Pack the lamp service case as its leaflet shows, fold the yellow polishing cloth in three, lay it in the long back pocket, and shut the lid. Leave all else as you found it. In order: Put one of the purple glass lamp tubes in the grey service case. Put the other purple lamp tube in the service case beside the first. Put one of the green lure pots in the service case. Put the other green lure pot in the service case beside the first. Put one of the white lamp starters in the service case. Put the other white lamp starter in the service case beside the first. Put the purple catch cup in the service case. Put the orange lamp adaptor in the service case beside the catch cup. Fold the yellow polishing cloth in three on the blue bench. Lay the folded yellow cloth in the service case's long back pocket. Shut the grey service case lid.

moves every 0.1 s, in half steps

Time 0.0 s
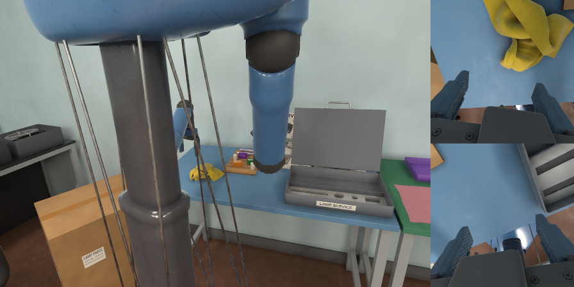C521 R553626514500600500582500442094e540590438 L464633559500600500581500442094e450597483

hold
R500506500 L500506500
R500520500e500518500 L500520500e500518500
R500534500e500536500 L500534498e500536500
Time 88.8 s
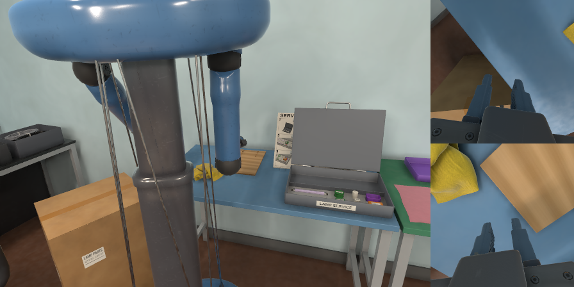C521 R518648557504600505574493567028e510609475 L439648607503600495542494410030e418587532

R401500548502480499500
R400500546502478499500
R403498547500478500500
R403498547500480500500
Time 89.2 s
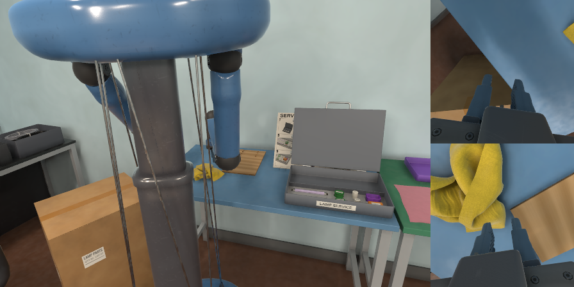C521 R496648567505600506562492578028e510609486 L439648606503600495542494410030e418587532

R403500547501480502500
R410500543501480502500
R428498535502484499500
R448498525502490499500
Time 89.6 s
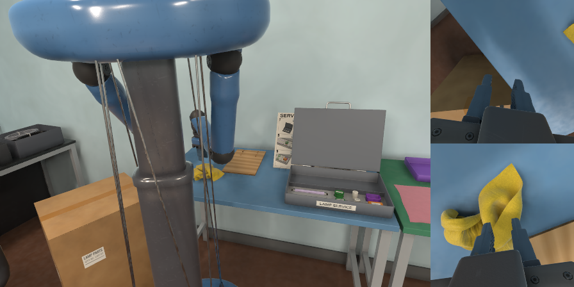C521 R478648575505600507551491585028e505608497 L439648607503600495542494410030e418587532

R471498514501494502500
hold
hold
hold
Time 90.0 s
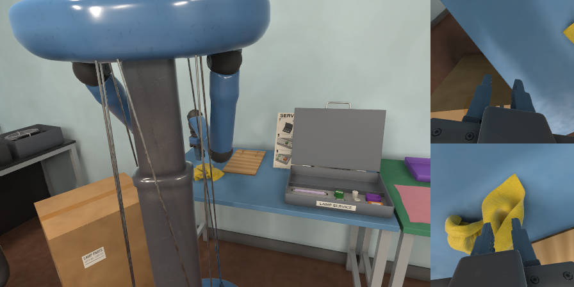C521 R476648576504600508550491586028e503607500 L439648607503600495542494410030e418587532

R500500500 B499502496
L500500500 B496507485
B493515469
B489522455
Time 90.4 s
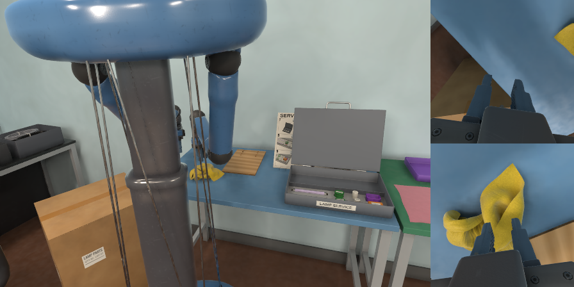C521 R480648573504600507556492583028e502607495 L445649606502600494536494407030e418587532

B487527444
B485531436
B485532433
B485531434
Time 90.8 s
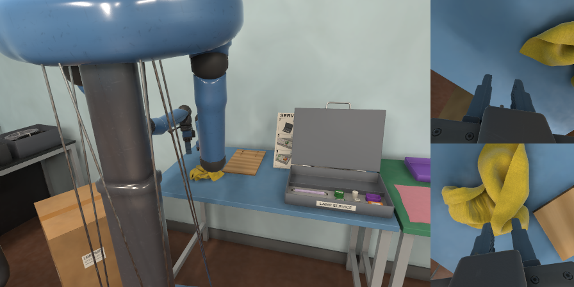C521 R489648558506600507571491570028e496607480 L460648598501600494517494402030e420587532

B487529439
B489525448
B491518461
B494511476
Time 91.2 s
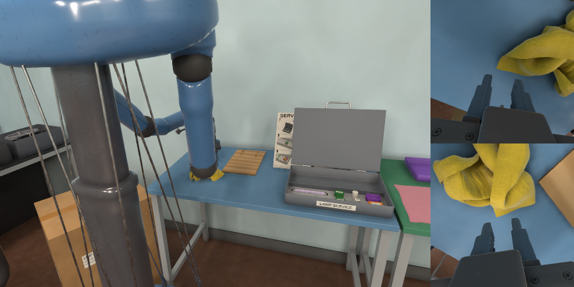C521 R493648548507600506580491559028e488607467 L470648591501600494503494400030e422587531

hold
hold
hold
hold
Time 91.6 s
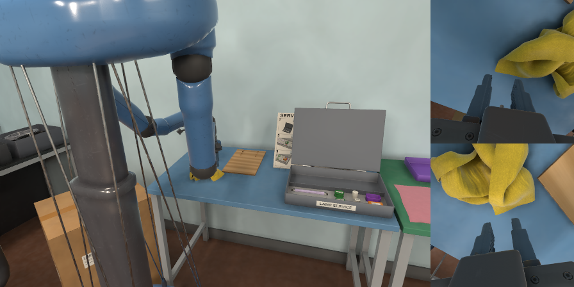C521 R494648548507600505581491559028e487607466 L472649591500600494502494400030e422587531

hold
hold
R497522497500498500500 L497520497500504500500
R497546497500496500500 L500544497500510500500
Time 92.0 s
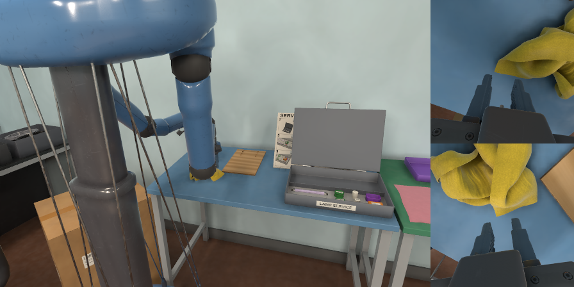C521 R493651547507600505580491559028e487608466 L471652590500600494500494400030e422587531

R497558497500494500500 L500556497500512500500
R497558497500494500500 L500556497500512500500
R497548497500496500500 L498546499500510500500
R497532497 L498530499
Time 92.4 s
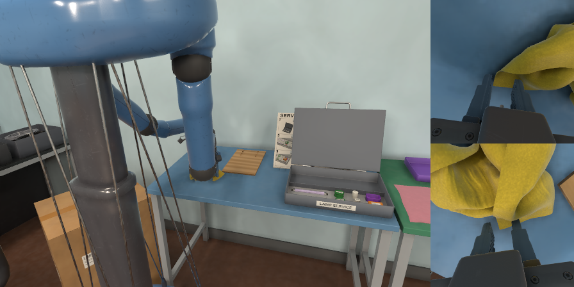C521 R493663547507600505578491562028e487608464 L471663590500600494492494401030e423585532

R498524499500498500500 L500522500
R500520500 L500520500
L500512500
R500506500
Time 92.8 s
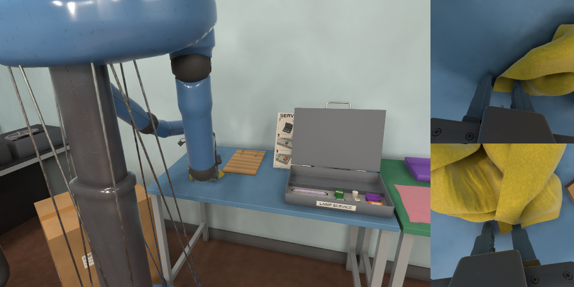C521 R492665547506600506577491563028e487608464 L471666590500600494492494401030e424584533

hold
R500506500500500500472 L500504500500502500469
hold
hold
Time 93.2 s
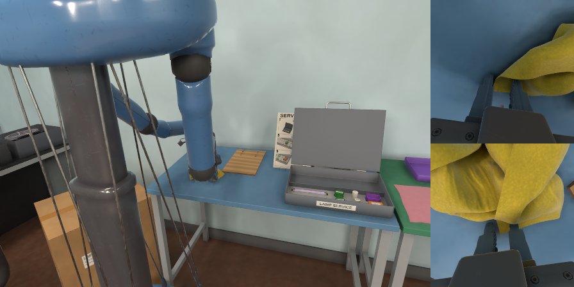C521 R492666546506600505577492563014e487608464 L471666590500600495491495401019e424584533

hold
L500504500
hold
R503504500 L500502500
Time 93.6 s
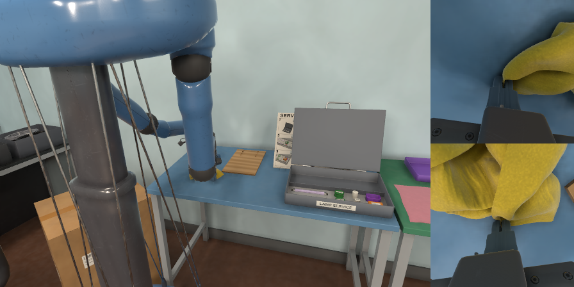C521 R492665547506600506577491563002e487608464 L471666590500600494491494401002e424584533

R500492500 L500490500
R500478500 L500476500
R500470500 L500470500
R501470498 L498472499
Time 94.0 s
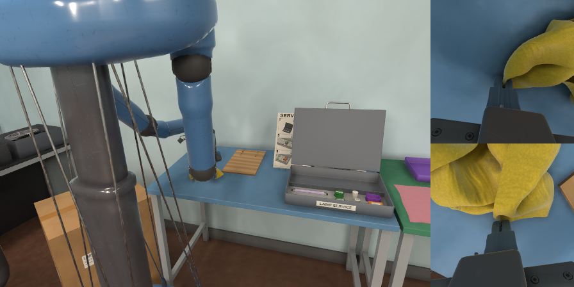C521 R492661547506600506577491563002e487608464 L471661590500600494491494401002e423586532

R501482498 L498482499
hold
hold
hold
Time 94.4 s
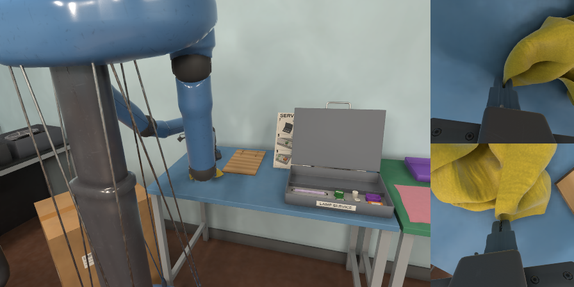C521 R493660547506600506577491563002e487608464 L471660590500600494491494401002e422586531

hold
hold
L503500500
hold
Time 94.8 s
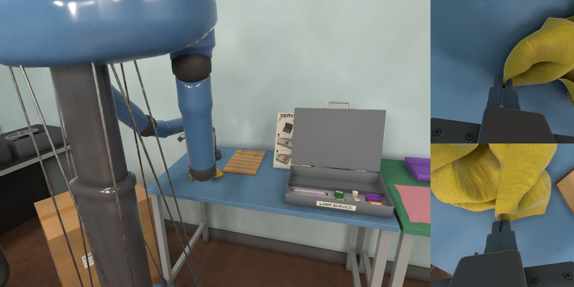C521 R492659547507600506577491563002e487608464 L471660590500600494491494401002e423586531

hold
hold
R505476515504492495500 L489476501507504498500
R515450531508482494500 L476450501513508498500
R521432544509474492500 L464432499518512497500
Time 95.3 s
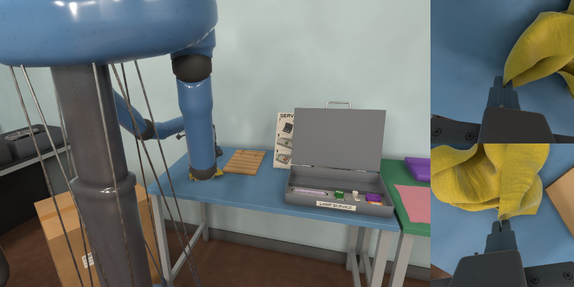C521 R494654550508599509573488568002e487608466 L469654590501600499488499401002e419590527

R523422551511468491500 L459420502522514495500
R524414555513466490500 L458416503525516495500
R526412556513466490500 L462414504525516495500
R527410555513470490500 L465410507524514497500
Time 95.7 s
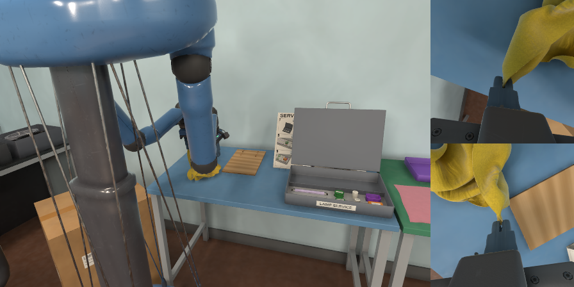C521 R499636562511597521552476582002e488605475 L460636591506598517477518404002e411599518

R524408555515472489500 L468406512524514497500
R524406555516476490500 L476404519522512495500
R524404552515482492500 L484402525522508495500
R522402548515488492500 L493400533521506494500
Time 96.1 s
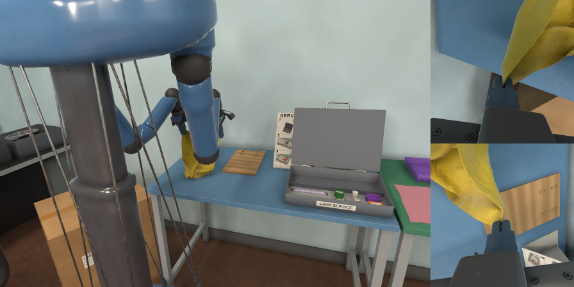C521 R505615574513593534535464586002e490601486 L455615595512593533470535411002e408599518

R521402547518492491500 L500400540519504493500
R522402545518496494500 L506402542518500494500
R519406542516500493500 L509408542517500496500
R514424533514500493500 L510424535514500496500
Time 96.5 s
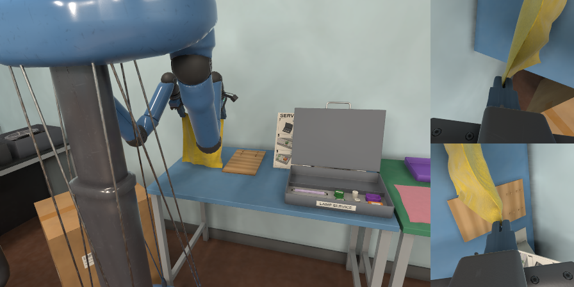C521 R510593584517587546529451582002e492594497 L456593604516587546471549418002e413594526

R510446522510500498500 L508446525511500496500
R507472511506500500500 L502472513
L500490503
hold
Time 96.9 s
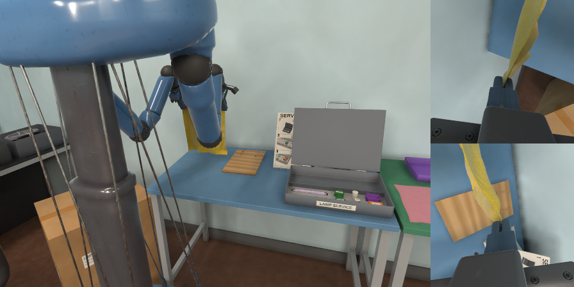C521 R511586587518585550529447580002e493591501 L457586607518585550471553420002e415591529

hold
hold
hold
hold
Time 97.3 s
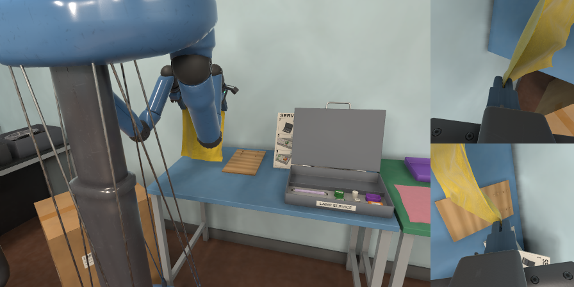C521 R511586587518585550529447580002e493592501 L457586607518585550471553420002e415591529

hold
hold
hold
hold
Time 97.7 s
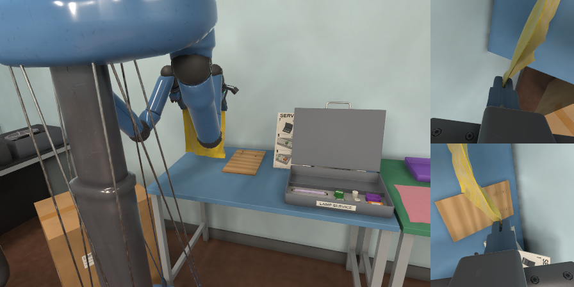C521 R511586587518585550529447580002e493592501 L457586607518585550471553420002e415591529

R500498500
hold
hold
hold
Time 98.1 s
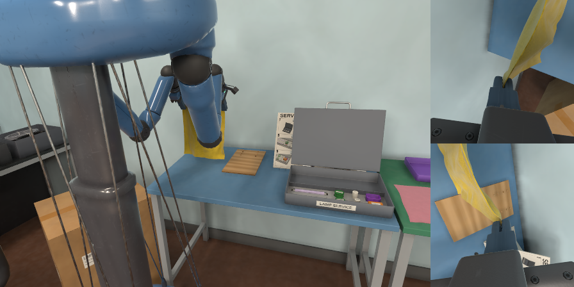C521 R511586587518585550529447580002e493591501 L457586607518585550471553420002e415591529

hold
hold
hold
hold
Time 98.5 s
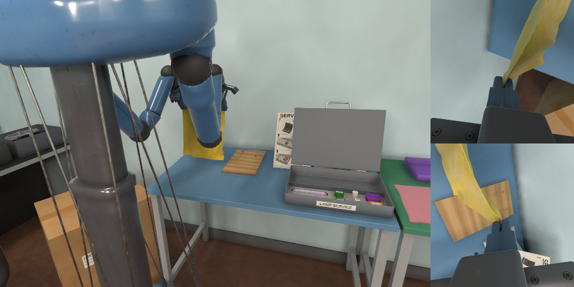C521 R511586587518585550529447580002e493591501 L457586607518585550471553420002e415591529

hold
hold
hold
hold
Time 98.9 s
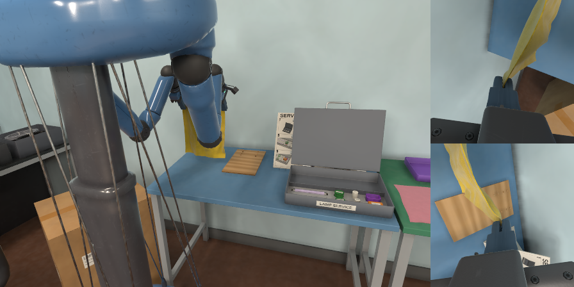C521 R511586587518585550529447580002e493591501 L457586607518585550471553420002e415591529

hold
hold
hold
hold
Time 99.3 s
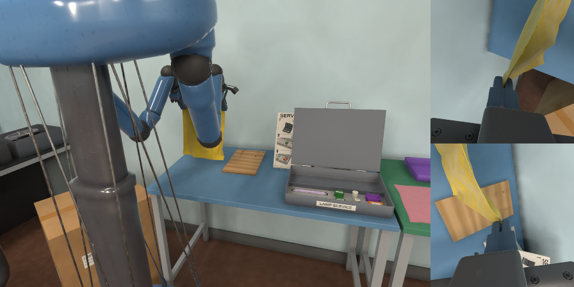C521 R511586587518585550529447580002e493591501 L457586607518585550471553420002e415591529

hold
hold
hold
hold
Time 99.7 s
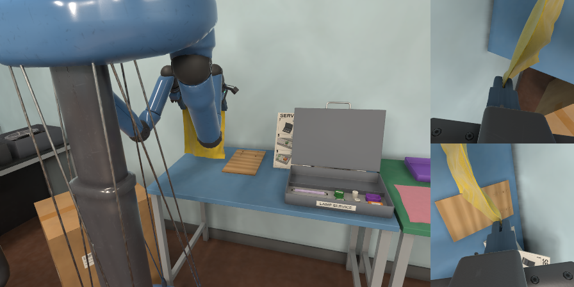C521 R511586587518585550529447580002e493591501 L457586607518585550471553420002e415591529

R498502496 L498502496
R493514481 L493516481
R487528463 L487528463
R483532449 L483530449
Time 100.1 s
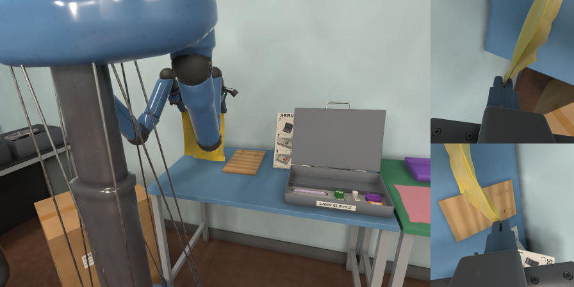C521 R510589583518585550529447580002e492595497 L455589603518585550471553420002e413594525

R480528443 L481528442
R480524441 L478526439
R478524439 L477524441
R477524441 L480522441
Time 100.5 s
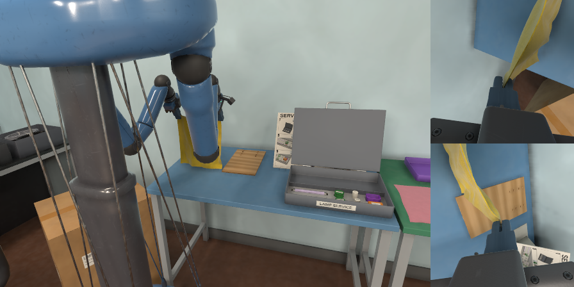C521 R505595570518585550529447580002e490602484 L450595590518585550471553420002e407601514

R478524442 L480524441
R481526442497500500500 L478528442
R480530441496500502500 L480532443497500500500
R478542439493500502500 L480540441493500502500
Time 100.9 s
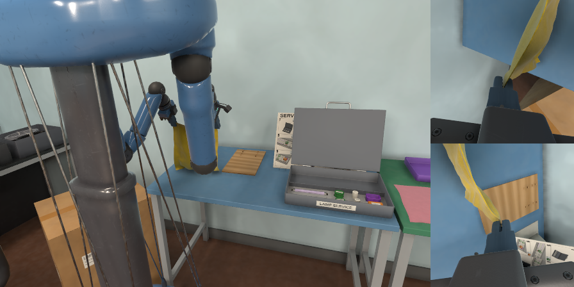C521 R500601557518586549529448581002e487606471 L446602577518585549471552420002e400606502

R478552439492500504500 L478550439489500504500
R478556442489500504500 L478558439489500504500
R478560442489500504500 L480560441489500504500
R480562441488500505500 L478560442488500505500
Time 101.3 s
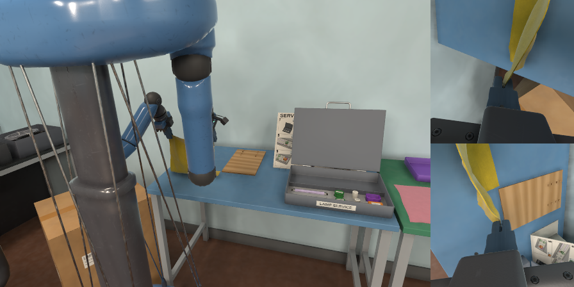C521 R496614544516589542530455584002e486609455 L441614564515589542470545416002e390609490

R480560441488500505500 L478560442488500505500
R478560442488500505500 L480560441488502505500
R478562442488498505500 L481560442486500504500
R480562441486500504500 L481560442487500502500
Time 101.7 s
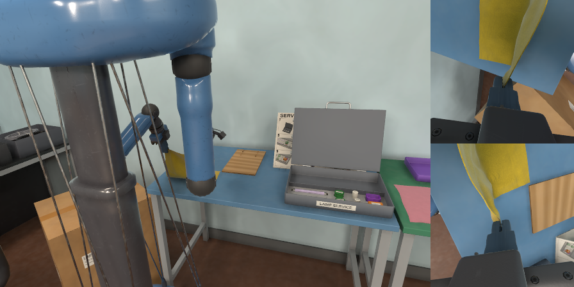C521 R491628531512593533532464588002e487609440 L436628551512594533469535412002e381609479

R481560442487500502500 L478562442489500504500
R480560443488500505500 L477562441488500505500
R478560442488500505500 L480560441486500504500
R478560442488500505500 L481558442486500504500
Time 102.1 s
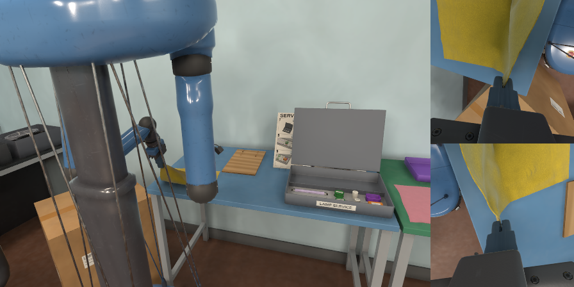C521 R486641518509597524533474591002e488607427 L432641537509597525468526409002e371608470

R478558442488500505500 L480558443488502505500
R481552445489500504500 L480552446489502504500
R482546450489500504500 L482546450489500504500
R484540455489500504500 L484542455489500504500
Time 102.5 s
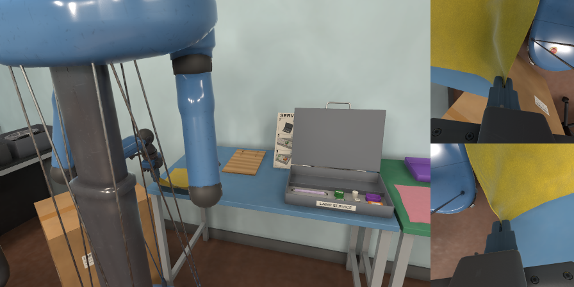C521 R482653506506599516534483593002e491605418 L427653525505599516467517407002e363605465

R485536456490500505500 L485538456490500502500
R485534459490500505500 L485532459490500502500
R487528466492498504500 L487526466492500504500
R494516479 L491516479
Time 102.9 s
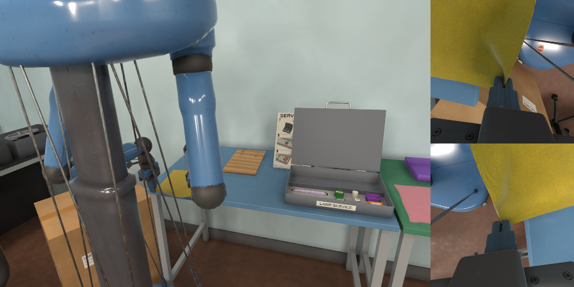C521 R479661497504600509534490594002e494603413 L424661516503600509466510406002e358603463

R498504493497500500500 L498504493497500500500
hold
hold
hold
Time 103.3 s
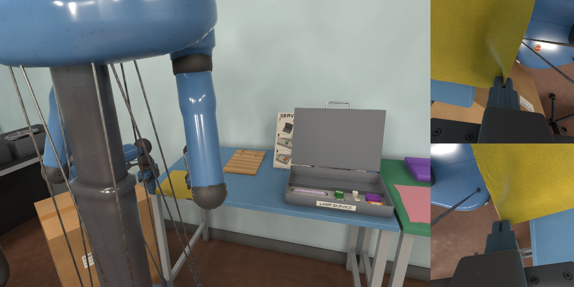C521 R478662496503600508534491594002e494603413 L424661516503600508466509406002e358603463

L500500500
hold
R502498501
hold
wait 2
